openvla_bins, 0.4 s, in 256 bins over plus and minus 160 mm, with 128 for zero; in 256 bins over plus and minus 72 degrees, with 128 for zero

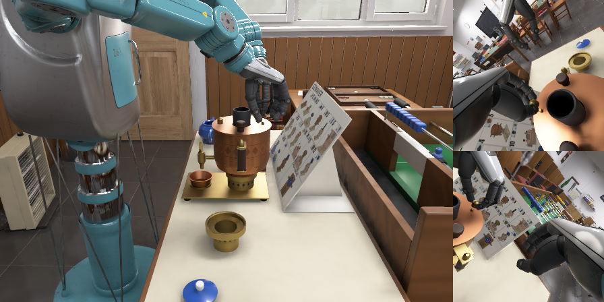R 90 -80 784, 9 90 42, 95 -21 24, 22, tips 15 28 124, 23 66 125, 6 65 125. L 100 -114 963, 4 94 33, -47 -28 84, 8, tips 15 -36 123, 24 -60 125, 6 -57 125. Base. Camera 529, -1 -92 -40

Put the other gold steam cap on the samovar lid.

128 128 128 128 128 128 59 128 128 128 128 128 128 128 128 128 128 129 130 128 128 127 0 128 128 128 128 130 128 128 128 127 128 128 128
